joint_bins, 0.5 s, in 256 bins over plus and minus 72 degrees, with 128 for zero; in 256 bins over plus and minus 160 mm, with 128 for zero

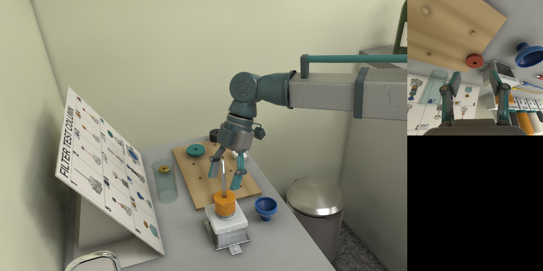R joints -45 84 111 111 25 -78 -78, 485 564 72, -21 38 -90, -88 -48 0, 60. Torso joints 654. Camera -158 760 600, 84 -20 -51, -28 -96 -8

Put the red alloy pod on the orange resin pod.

128 128 128 128 128 128 128 153 128
